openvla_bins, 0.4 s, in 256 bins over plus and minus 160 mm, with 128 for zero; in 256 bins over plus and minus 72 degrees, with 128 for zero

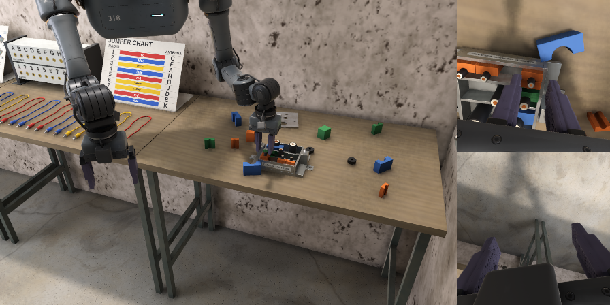R -285 66 943, 3 84 55, -99 11 -12, 94. L 121 -15 1289, 3 84 54, -92 -20 35, 32. Base. Camera 775, -3 -84 -55

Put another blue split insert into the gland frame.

128 128 128 128 128 128 255 128 128 128 128 128 128 87 98 145 111
